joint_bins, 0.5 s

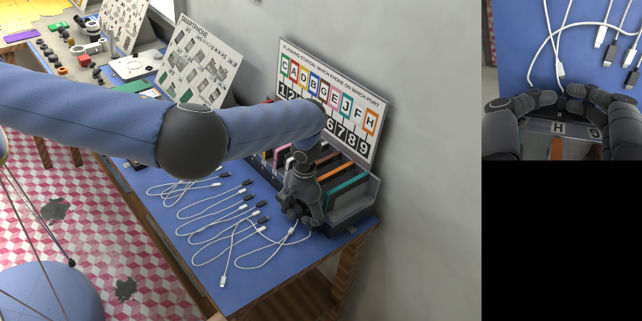R joints 95 61 -119 84 -63 2 19, 769 -615 23, 5 -1 -100, -9 100 -2, 14, tips 0 -19 159, 15 17 160, -15 18 160. Torso joints 717. Base. Camera 106 -1206 1001, 45 60 -66, 81 -59 1

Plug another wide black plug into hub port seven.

132 133 130 137 123 125 132 33 128 128 128 128 128 128 128 128 128 128 128 128 128
